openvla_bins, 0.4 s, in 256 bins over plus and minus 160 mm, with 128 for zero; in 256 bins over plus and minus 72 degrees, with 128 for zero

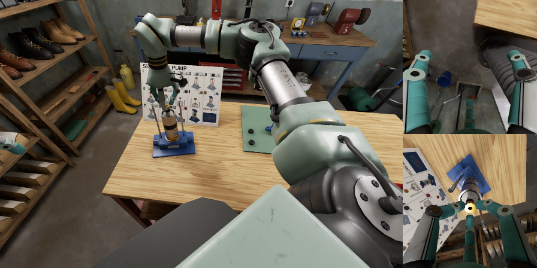R -135 -116 626, 0 67 74, -85 39 -35, 25, tips 0 -19 146, 18 11 146, -19 11 146. L -412 62 274, 0 67 74, 82 -42 38, 142, tips 0 82 147, 71 -41 147, -71 -41 147. Base. Head -35 48. Camera 641, 0 -67 -74

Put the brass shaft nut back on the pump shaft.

128 128 128 128 69 62 48 128 125 128 129 128 128 128 128 128 128 128 128 128 128 128 255 128 128 128 128 128 128 128 128 128 128 128 128 128 128
